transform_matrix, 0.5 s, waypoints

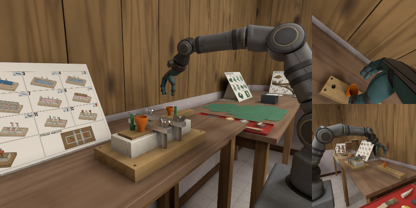R 597 -39 139, -1 0 -100, 97 -26 -1, 47, tips 13 9 105, 20 69 106, 6 69 105. Base. Camera 90 598 238, 66 -72 -18, -74 -67 -1
matrix: 0.260 0.966 -0.005 0.597 0.966 -0.260 0.001 -0.039 0.000 -0.005 -1.000 0.139; gripper: 0.047; thumb: 0.013 0.009 0.105; index: 0.020 0.069 0.106; middle: 0.006 0.069 0.105
base: 0.000 0.000 0.000

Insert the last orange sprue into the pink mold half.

matrix: 0.261 0.965 -0.001 0.611 0.965 -0.261 -0.002 -0.068 -0.002 0.000 -1.000 0.094; gripper: 0.048; index: 0.020 0.070 0.106
